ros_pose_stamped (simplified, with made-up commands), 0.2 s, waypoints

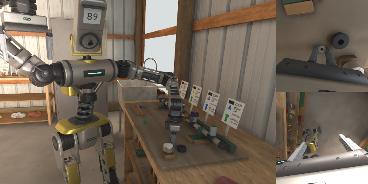R 256 -312 467, 0 0 -100, 0 -100 0, 110. L 416 262 27, 0 0 -100, 64 -77 0, 24. Base. Camera 907 -462 499, -70 67 -23, 69 73 2
right_pose: {position: {x: 0.2558, y: -0.3116, z: 0.4670}, orientation: {x: -1.000, y: 0.000, z: 0.001, w: 0.001}}
right_gripper: {position: 0.1100}
left_pose: {position: {x: 0.4163, y: 0.2618, z: 0.0270}, orientation: {x: 0.940, y: 0.341, z: 0.000, w: 0.000}}
left_gripper: {position: 0.0241}
base: {forward: 0.0000, left: 0.0000, turn_left: 0.000}

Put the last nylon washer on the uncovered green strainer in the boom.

right_pose: {position: {x: 0.2560, y: -0.3115, z: 0.4671}, orientation: {x: -1.000, y: 0.000, z: 0.001, w: 0.001}}
left_pose: {position: {x: 0.4158, y: 0.2617, z: 0.0320}, orientation: {x: 0.940, y: 0.341, z: -0.002, w: -0.001}}
left_gripper: {position: 0.0191}
